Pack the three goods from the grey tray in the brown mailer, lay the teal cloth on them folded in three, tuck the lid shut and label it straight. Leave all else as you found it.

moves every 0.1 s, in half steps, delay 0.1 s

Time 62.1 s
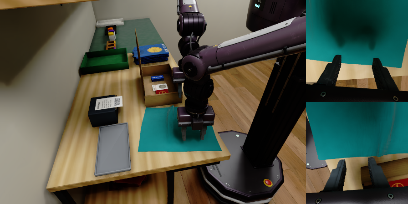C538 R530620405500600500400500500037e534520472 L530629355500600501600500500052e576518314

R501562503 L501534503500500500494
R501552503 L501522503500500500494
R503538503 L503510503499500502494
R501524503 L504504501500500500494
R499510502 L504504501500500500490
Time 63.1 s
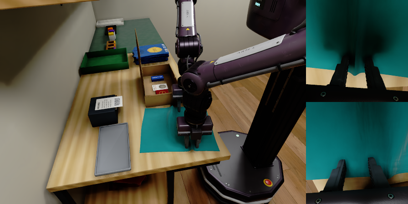C538 R529637404500600500400500500037e536530468 L529637354500600500600500500027e575524315

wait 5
L504504501
R501504503500500500494 L504504501500500500494
hold
hold
hold
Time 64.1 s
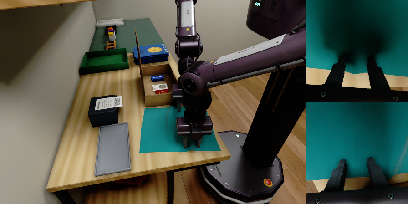C538 R529637404500600500400500500035e536530468 L529637354500600500600500500036e575524315

hold
R501504503500500500494
hold
R501504503500500500494 L503504503500500500494
hold
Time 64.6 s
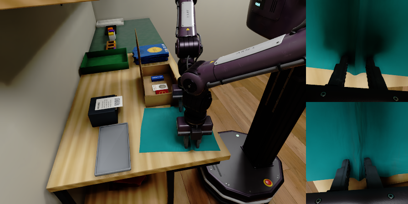C538 R529637404500600500400500500023e536530467 L529637354500600500600500500030e575524315

R501504504500500500494 L501504503500500500494
hold
R501504504500500500496 L504504501500500500494
hold
R503504503500500500497 L504504501500500500496
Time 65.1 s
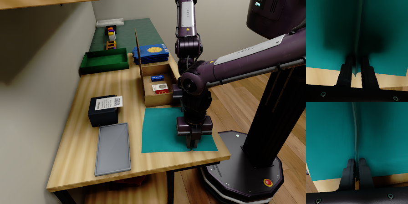C538 R529637404500600500400500500006e536530467 L529637354500600500600500500013e575524315

hold
L503504503500500500497
hold
L504504501500500500497
hold
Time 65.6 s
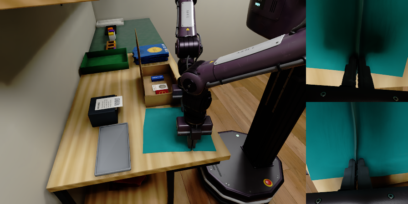C538 R529637404500600500400500500002e536530467 L529637354499600500600501500002e575524315

hold
L504504501501500498504
hold
L504504501500500500500
hold
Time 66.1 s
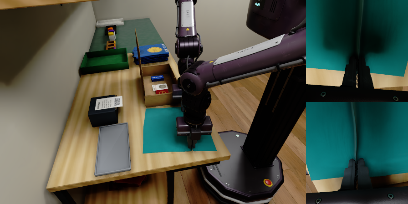C538 R529637404500600500400500500002e536530467 L529637354500600500600500500003e575524315

hold
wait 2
R501480504499500502500 L503480503499500502500
R499452504500500506500 L501452503500500506500
R497422503499500510500e491448508 L495422503499500510500
R497402501500500513500 L497402503498500512500
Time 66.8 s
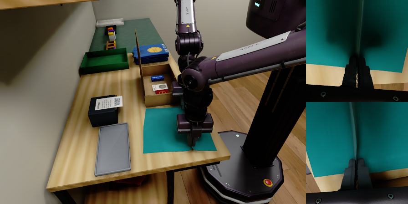C538 R529633404498600500400498500002e535527469 L529633354497600501600503500003e577522313

R495394503500500513500 L497394503500500513500e531456482
R497394501500500513500 L497396503500500513500
R497396501500500515500e507424504 L497396503500500515500
R502396501501500517500e519396493 L501396503499500516500
R506394500500500519500e532384485 L506396502500500519500
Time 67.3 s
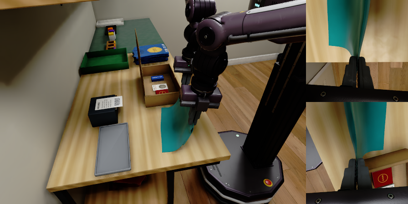C538 R527604404485599500401485500002e535508473 L527604355484599500599516500002e588511307

R509396505500500521500e540392492 L509396505500500519500
R507402519500500521500e546400506 L507400519500500521500
R498410539500500521500e540418527 L500410540500498521500
R486436569500498513500e520452563 L493438569498496512500e463456524
R477468591501494504500e507480590 L487466593499496504500e428432548
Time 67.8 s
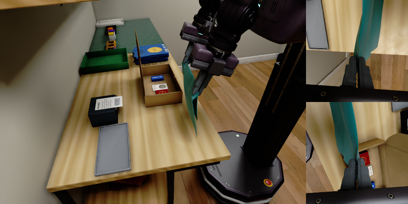C538 R528575409464593500407464499002e546477479 L528575360464593500593536501002e595501305

R472490602500494500500e504494600 L482488603500494500500e416430566
R474498603500494500500e508502601 L482496603500494500500e414448573
R477500600500494500500e516508602 L485500600500494500500e416466578
R480500596500494500500 L489500599502494501500e425464590
R479498598 L487500601502496501500e437460600
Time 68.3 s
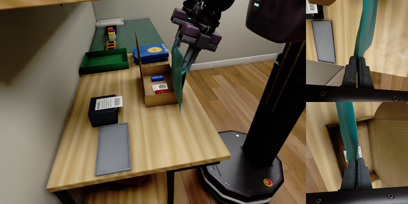C538 R521573435464593497407464495002e549476503 L524573385465593497593535505002e576489322

R477498600502496501500e532538605 L484498602499496502500e441472601
R474500601502494501500e539544603 L484500602500494500500e447486601
R474502601500494500500e549540595 L484500602502494501500e462480606
R476500595499496502500e555540585 L484500596502496501500e471482604
R480500588502496501500e552540569 L487500588499496502500e475498593
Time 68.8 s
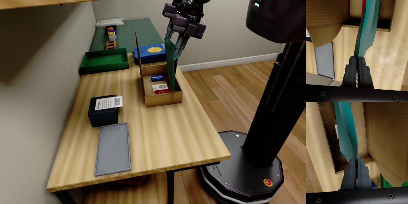C538 R514573462465593495407464490002e560485532 L519573414465593496593536510002e562480351

R485498567502496501500e540532546 L491500567e482508570
R489498541 L496498541502498501500e490506543
R495498515 L499498516
hold
R503498497
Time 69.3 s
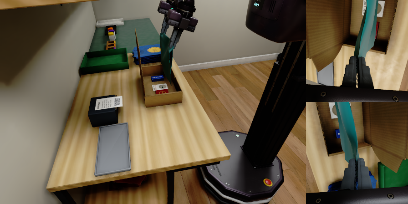C538 R510573479465593495407464488002e570493544 L517573430465593495593536513002e558480367

hold
hold
hold
hold
R504498495
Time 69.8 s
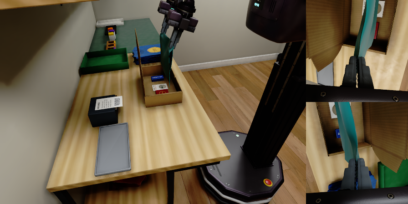C538 R510573479465593495407464488002e570493544 L517573430464593495592536513002e558480367

hold
hold
R503498499
L503498499
hold
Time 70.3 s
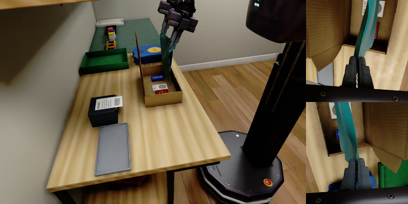C538 R510573479465593495407464488002e570493544 L516573430464593495592536513002e558480367

hold
hold
hold
hold
hold
